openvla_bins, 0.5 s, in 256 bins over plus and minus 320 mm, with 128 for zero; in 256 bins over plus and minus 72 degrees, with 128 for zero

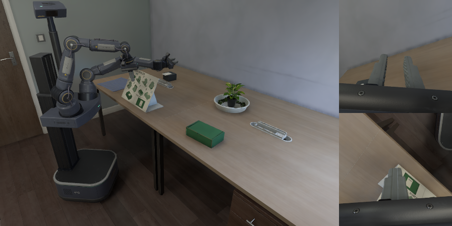R -256 -235 1540, 15 85 51, -99 9 14, 0. L 50 -447 1882, 64 -32 69, 65 71 -28, 26. Base. Camera 848, 0 -89 -46

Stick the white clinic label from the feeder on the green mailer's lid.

128 128 128 128 128 128 0 128 128 128 128 128 128 60 114 168 118
